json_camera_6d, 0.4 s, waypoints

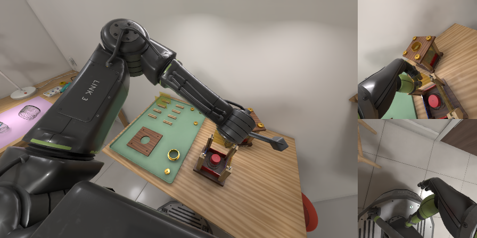R 268 847 554, -37 13 92, 52 85 9, 96, tips 15 -12 123, 21 106 124, 4 106 125, -13 107 122, -28 104 102. L 195 82 473, 2 66 75, -48 66 -58, 0, tips 14 -41 124, 23 -54 125, 6 -55 125, -10 -43 56, -22 -42 51. Base. Head 19 48. Camera 1423, 0 -67 -74
{"right": {"position": [0.268, 0.847, 0.554], "rotation": [0.771, -0.508, 0.384, 0.516, 0.852, 0.091], "gripper": 0.096, "thumb": [0.015, -0.012, 0.123], "index": [0.021, 0.106, 0.124], "middle": [0.004, 0.106, 0.125], "ring": [-0.013, 0.107, 0.122], "little": [-0.028, 0.104, 0.102]}, "left": {"position": [0.195, 0.082, 0.473], "rotation": [0.876, 0.348, -0.334, -0.482, 0.661, -0.575], "gripper": 0.000, "thumb": [0.014, -0.041, 0.124], "index": [0.023, -0.054, 0.125], "middle": [0.006, -0.055, 0.125], "ring": [-0.010, -0.043, 0.056], "little": [-0.022, -0.042, 0.051]}, "base": [0.000, 0.000, 0.000], "head": [0.329, 0.837]}

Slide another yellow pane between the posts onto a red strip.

{"right": {"position": [0.268, 0.847, 0.554], "rotation": [0.771, -0.508, 0.383, 0.516, 0.852, 0.091], "gripper": 0.096, "thumb": [0.015, -0.012, 0.123], "index": [0.021, 0.106, 0.124], "middle": [0.004, 0.106, 0.125], "ring": [-0.013, 0.107, 0.122], "little": [-0.028, 0.104, 0.102]}, "left": {"position": [0.195, 0.114, 0.508], "rotation": [0.876, 0.348, -0.334, -0.482, 0.662, -0.574], "gripper": 0.000, "thumb": [0.016, -0.055, 0.119], "index": [0.021, -0.047, 0.122], "middle": [0.005, -0.047, 0.121], "ring": [-0.010, -0.043, 0.056], "little": [-0.021, -0.041, 0.051]}, "base": [0.000, 0.000, 0.000], "head": [0.328, 0.837]}
